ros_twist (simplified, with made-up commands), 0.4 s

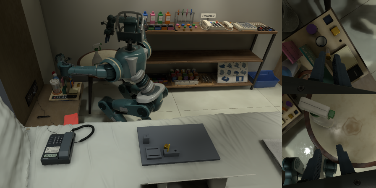R 391 -165 811, 26 6 -96, 24 -97 0, 30. L 560 184 548, -5 -24 -97, -99 13 2, 16. Base. Camera -809 1245 1547, 41 -70 -59, -85 -52 4

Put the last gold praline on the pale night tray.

right_twist: {linear: {x: 0.000, y: 0.000, z: 0.000}, angular: {x: 0.00, y: 0.00, z: 0.00}}
right_gripper: {position: 0.030}
left_twist: {linear: {x: -0.050, y: -0.002, z: 0.129}, angular: {x: 0.15, y: -0.06, z: -0.32}}
left_gripper: {position: 0.016}
cmd_vel: {linear: {x: 0.000, y: 0.000}, angular: {z: 0.000}}
